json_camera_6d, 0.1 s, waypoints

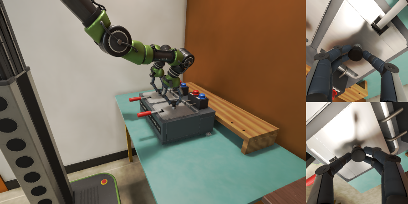R 109 -1 870, 14 90 41, 98 -7 -19, 23, tips 0 -19 145, 12 22 146, -12 21 146. L 40 -79 1041, 12 92 36, -82 -12 56, 23, tips 0 20 145, 12 -20 146, -12 -22 147. Base. Camera 1321, -3 -90 -43
{"right": {"position": [0.109, -0.001, 0.870], "rotation": [0.142, -0.424, 0.894, 0.980, -0.065, -0.187], "gripper": 0.023, "thumb": [0.000, -0.019, 0.145], "index": [0.012, 0.022, 0.146], "middle": [-0.012, 0.021, 0.146]}, "left": {"position": [0.040, -0.079, 1.041], "rotation": [-0.562, 0.364, -0.743, -0.818, -0.116, 0.563], "gripper": 0.023, "thumb": [0.000, 0.020, 0.145], "index": [0.012, -0.020, 0.146], "middle": [-0.012, -0.022, 0.147]}, "base": [0.000, 0.000, 0.000]}

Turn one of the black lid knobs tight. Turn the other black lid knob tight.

{"right": {"position": [0.109, -0.002, 0.871], "rotation": [0.516, -0.379, 0.768, 0.848, 0.100, -0.520], "gripper": 0.009, "thumb": [0.000, 0.000, 0.136], "index": [0.012, 0.005, 0.141], "middle": [-0.012, 0.006, 0.141]}, "left": {"position": [0.040, -0.079, 1.041], "rotation": [-0.842, 0.250, -0.479, -0.533, -0.247, 0.809], "gripper": 0.009, "thumb": [0.000, -0.001, 0.136], "index": [0.012, -0.006, 0.141], "middle": [-0.012, -0.003, 0.140]}, "base": [0.000, 0.000, 0.000]}
